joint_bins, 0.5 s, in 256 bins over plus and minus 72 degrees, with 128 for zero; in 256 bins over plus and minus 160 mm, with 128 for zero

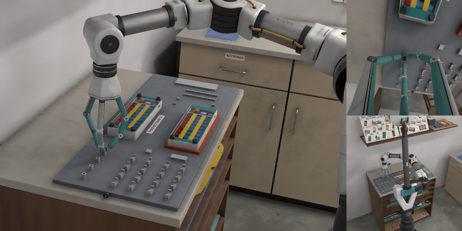R joints 108 15 -108 62 -73 82 59, 661 -3 41, 0 -1 -100, -96 26 0, 21, tips 0 -17 200, 15 9 199, -15 9 199. Torso joints 266. Base. Camera 109 1169 757, 27 -86 -43, -94 -33 7

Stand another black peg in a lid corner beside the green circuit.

128 128 128 128 128 128 128 19 128 132 128 125 127 128 130 127 128 128 128 128 128
